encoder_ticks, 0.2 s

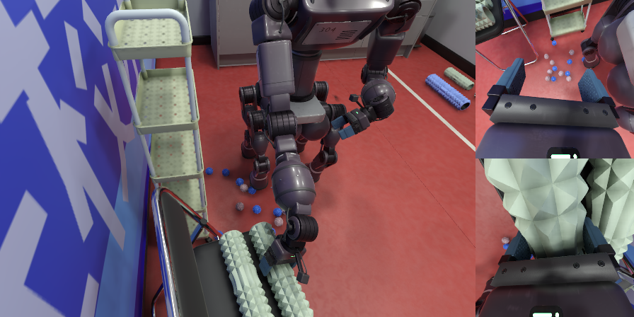R joints 74 9 27 46 -29 -68 -9, 837 -315 512, 19 -35 -92, 13 -92 38, 84. L joints 14 19 -16 131 58 -75 94, 400 50 654, -1 -84 -55, -92 22 -32, 94. Torso joints 77. Camera 1141 -519 1349, -67 15 -73, 18 98 3
2890,2154,2351,2566,1713,1275,1946,84,2203,2260,1864,3533,2710,1192,3114,94,77

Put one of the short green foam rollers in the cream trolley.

2876,2141,2349,2635,1716,1230,1924,74,2202,2261,1864,3534,2709,1192,3114,94,77
